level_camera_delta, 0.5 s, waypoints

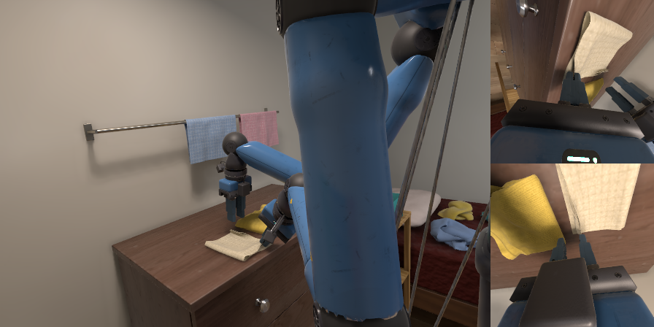R -60 307 816, -10 99 10, -70 0 -71, 28. L 24 345 707, -38 76 53, -64 -63 44, 2. Base. Camera 558, -2 18 98, 100 10 0

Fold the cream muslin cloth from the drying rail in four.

R500500500500500500500 L500499500500500500512 B500500500
